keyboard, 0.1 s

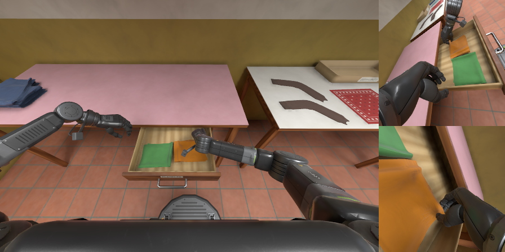R 65 670 396, 30 94 18, -42 -4 91, 9, tips 15 34 125, 21 58 125, 4 58 125, -12 53 122, -28 55 110. L -321 520 342, 3 100 2, -92 4 -40, 21, tips 15 -29 124, 21 -65 125, 4 -65 125, -13 -65 121, -28 -67 109. Base. Head 0 52. Camera 1413, 0 80 61, 100 0 0

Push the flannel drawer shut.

R> r7 x1
